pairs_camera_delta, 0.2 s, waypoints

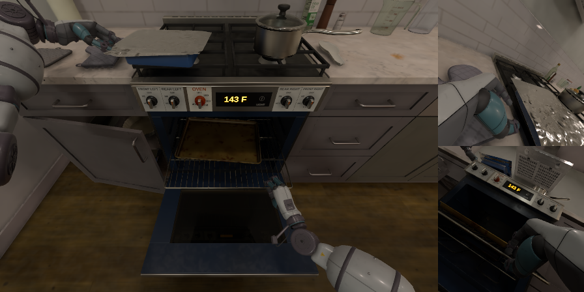R 232 187 784, -16 -18 97, -13 -97 -20, 10, tips 22 42 153, 33 71 153, 9 74 154. L -388 -373 635, 88 41 26, -13 72 -68, 23, tips 21 -28 153, 22 -88 155, 9 -54 93. Base. Head 0 49. Camera 1215, 0 -66 -75

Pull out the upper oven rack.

R: position x=+2 y=+8 z=-7 rotation rx=-0.9 ry=+0.2 rz=-0.2 grip=-10 thumb thumb_x=+2 thumb_y=+28 thumb_z=-11 index index_x=-2 index_y=-10 index_z=-4 middle middle_x=-1 middle_y=-15 middle_z=-7 | L: position x=+0 y=+0 z=+0 grip=+1 thumb thumb_x=+0 thumb_y=+0 thumb_z=+0 index index_x=+0 index_y=+0 index_z=+0 middle middle_x=+0 middle_y=+0 middle_z=+0 | base forward=+0 left=+0 turn_left=+0.0
